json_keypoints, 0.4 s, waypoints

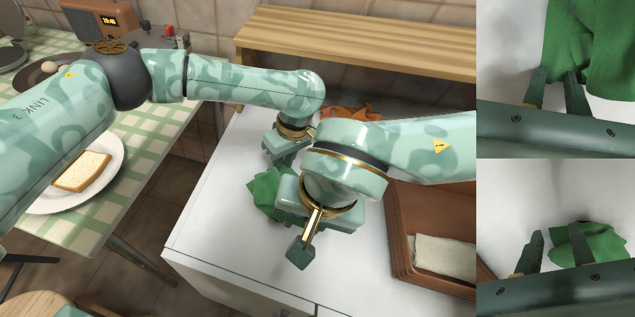R 418 -37 72, 8 0 -100, -3 100 0, 34. L 584 22 13, 0 0 -100, -72 69 0, 25. Base. Head 19 52. Camera 243 24 450, 59 20 -79, 32 -95 0
{"right": {"points": [409.1, -36.6, 192.0, 418.9, -63.7, 72.4, 417.4, -9.9, 72.2]}, "left": {"points": [583.1, 22.0, 133.3, 567.5, 37.3, 13.2, 599.7, 6.5, 13.4]}, "base": [0.0, 0.0, 0.000], "head": [0.324, 0.905]}

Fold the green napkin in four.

{"right": {"points": [409.3, -36.7, 192.7, 419.1, -63.9, 73.2, 417.6, -10.0, 73.0]}, "left": {"points": [578.7, 26.5, 130.1, 566.5, 38.7, 10.1, 591.5, 14.8, 10.1]}, "base": [-0.1, -0.1, 0.001]}
